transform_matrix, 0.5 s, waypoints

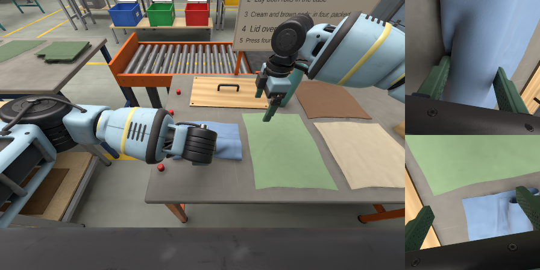R 577 -205 141, -1 0 -100, -100 1 1, 110. L 481 5 35, 54 -1 -84, 84 0 54, 56. Base. Head 0 53. Camera 197 0 477, 60 0 -80, 0 -100 0
right matrix: -0.012 -1.000 -0.006 0.577 -1.000 0.012 -0.005 -0.205 0.005 0.006 -1.000 0.141; gripper: 0.110
left matrix: 0.004 0.845 0.535 0.481 1.000 0.002 -0.010 0.005 -0.010 0.535 -0.845 0.035; gripper: 0.056
base: 0.000 0.000 0.000
head: 0.001 0.925

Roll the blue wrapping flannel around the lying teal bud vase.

right matrix: -0.013 -1.000 -0.005 0.577 -1.000 0.013 -0.008 -0.205 0.008 0.005 -1.000 0.141
left matrix: 0.002 0.921 0.388 0.484 1.000 0.001 -0.009 0.005 -0.009 0.388 -0.921 0.039; gripper: 0.050
